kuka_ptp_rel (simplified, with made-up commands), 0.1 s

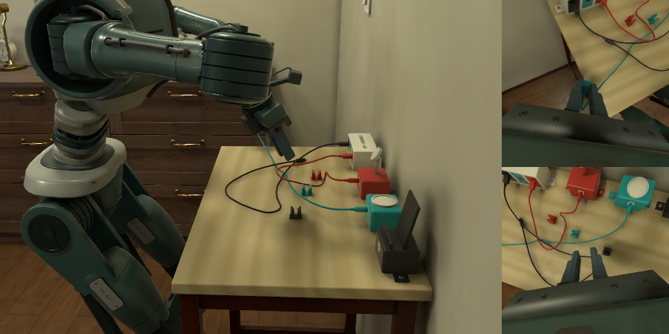R joints 90 37 -104 133 -127 73 77, 377 -62 123, 42 20 -89, 45 -90 1, 20. L joints 95 107 -112 135 -96 48 -13, 327 335 114, 40 -33 -85, -63 -78 1, 15. Torso joints 372. Base. Camera 359 -1059 496, -5 92 -38, 100 4 -2

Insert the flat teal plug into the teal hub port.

R: PTP_REL {A1 -0.04, A2 -0.10, A3 0.01, A4 0.06, A5 -0.06, A6 0.10, A7 0.14}
L: PTP_REL {A1 -0.05, A2 0.18, A3 0.07, A4 -0.30, A5 0.33, A6 -0.09, A7 -0.39}
L: GRIP(0.0)
